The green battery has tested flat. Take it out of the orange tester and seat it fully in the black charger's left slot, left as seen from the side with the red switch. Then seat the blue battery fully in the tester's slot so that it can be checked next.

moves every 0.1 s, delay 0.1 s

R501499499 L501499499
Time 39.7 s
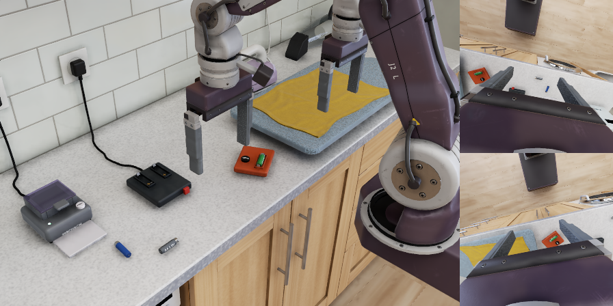C535 R563643508500600500432500427110e607539480 L497634440500600500432500427110e546537410

R501502499 L501501500
R501508500e500508500 L501507500e500508500
R501515500e501517500 L501516500e501517500
R501522500e500522500 L501523499e500523500
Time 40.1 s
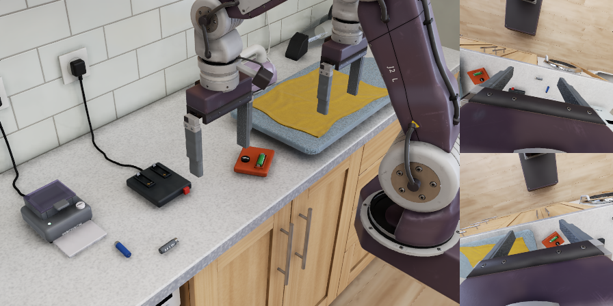C535 R563647508500600500432500427110e607542480 L497637440500600500432500427110e546541410

R501527500e498523501 L501526499e499523501
R501525499e499522501 L501524499e499522500
R501522499e500521500 L501522500e500521500
R502519499e501520499 L502519500e501521500
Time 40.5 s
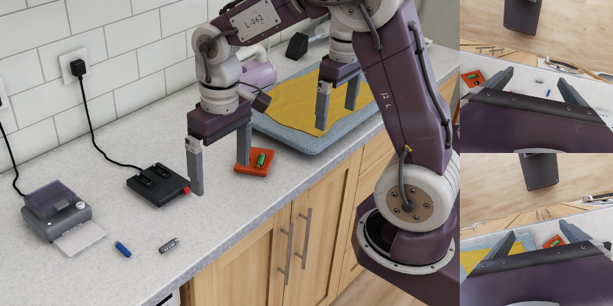C535 R562656508500600500432500427110e606549481 L497647440500600500432500427110e545548410

R502520500e500521500 L502520499e500521500
R501520500e500521500 L501520499e500521500
R501519500e500521500 L501520500e500521500
R501515499e503520498 L501515500e502520499
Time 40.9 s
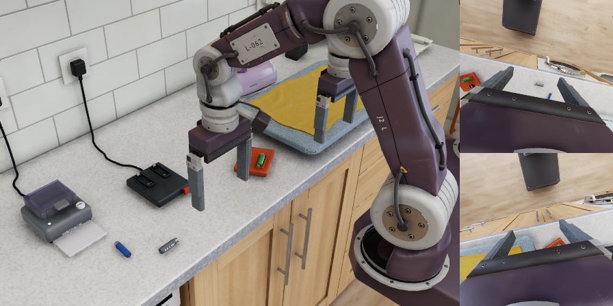C535 R563665508500600500432500427110e606558481 L497656440500600500432500427110e545557410

R501508499e503514498 L501508500e503514498
hold
hold
hold
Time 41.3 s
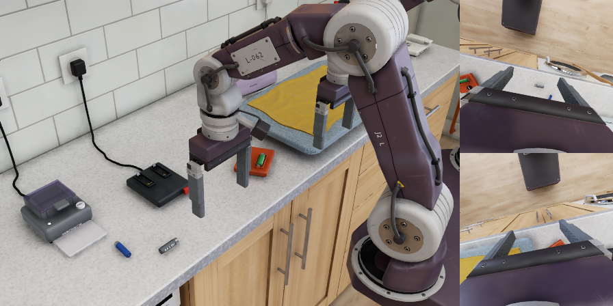C535 R563668508500600500432500427110e608564480 L497659440500600500432500427110e546563410

L501500499
hold
R500500500500499500460
R498501501500495500460
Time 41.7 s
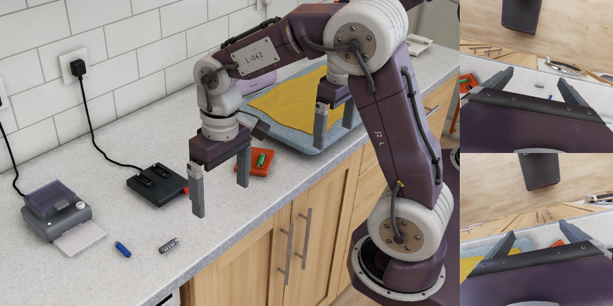C535 R562668508500600500432500427102e607564480 L497659440500600500432500427110e546562410

R494503502500490500460
R488505504499482501460
R483506506499476501460
R480507507499472501485
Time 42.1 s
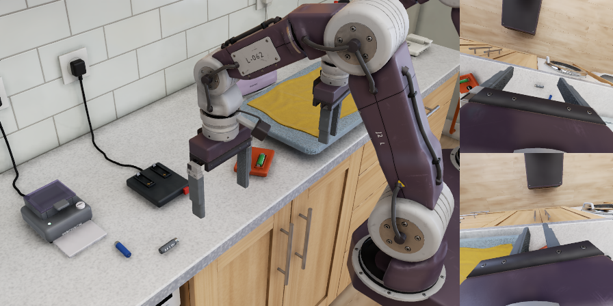C535 R558670510500600499451499413022e603567483 L497659440500600500432500427110e546562410

R479508507500471501500
R479508507500470501500
R480507507500470501500
R480507507499470502500
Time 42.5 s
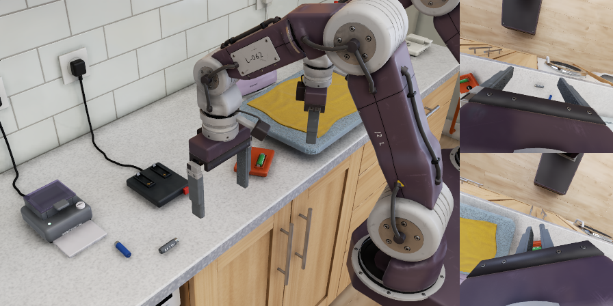C535 R548674513500600498493498400018e595572487 L497659440500600500432500427110e546562410

R479507507499471502500
R479508507500471502500
R479508507500470502500
R479508507499470502500
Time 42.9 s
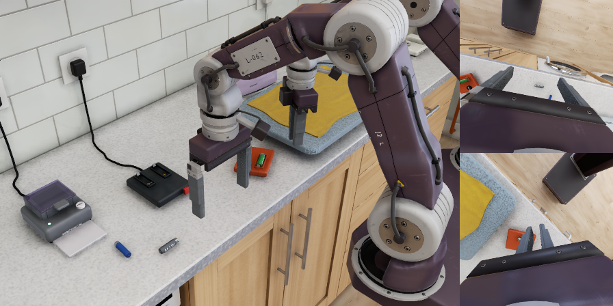C535 R540677516500600497530497405018e590578489 L497659440500600500432500427110e546562410

R480507507499470502500
R480508507500470503500
R480508507500471503500
R480509507500471503500
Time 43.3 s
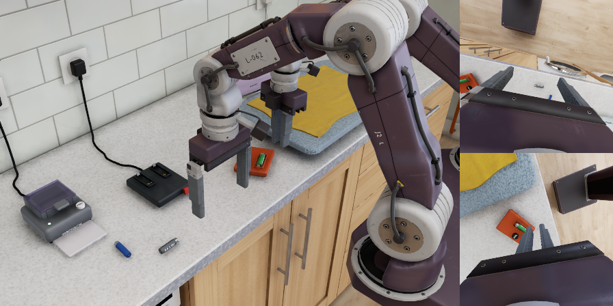C535 R530681519499600495572497430018e582588493 L497659440500600500432500427110e546562410

R480509507500471503500
R481510507500472503500
R484510506500475502500
R489507504500482502500
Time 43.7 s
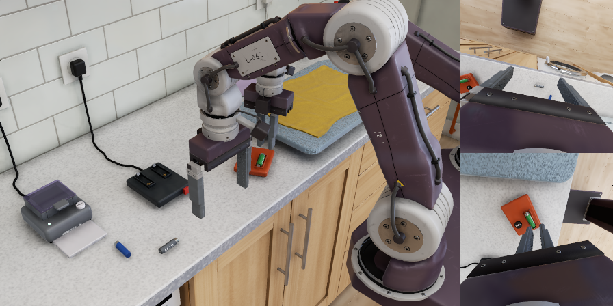C535 R523684522499600494592499460018e578597496 L497659440500600500432500427110e546562410

R494504502500489502500
R498501501500495501500
R500500500
hold
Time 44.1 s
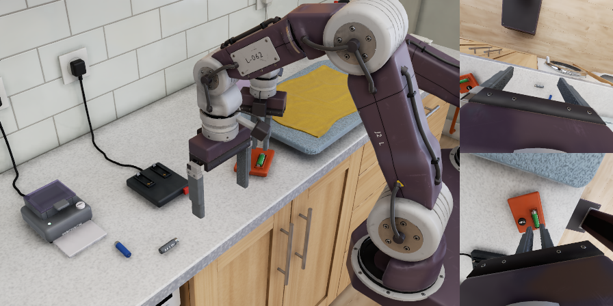C535 R520686523499600493597500474018e575603497 L497659440500600500432500427110e546562410

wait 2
L501499500
hold
R503498499
hold
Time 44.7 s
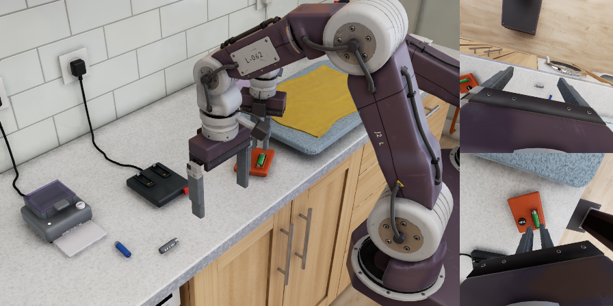C535 R520686523499600493597500474018e575603497 L497659440500600500432500427110e546562410

hold
R501499500
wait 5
R502505500
R502512500
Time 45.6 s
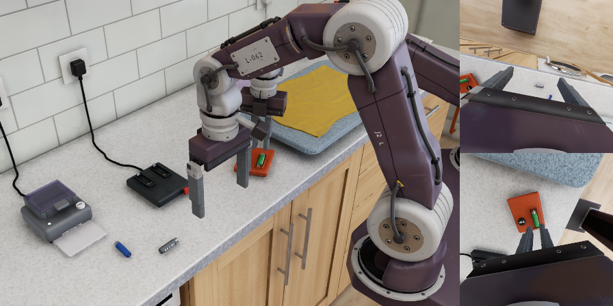C535 R520686523499600493597500474018e576602497 L497659440500600500432500427110e546562410

R501519499
R501521499
R501519500
R502514500
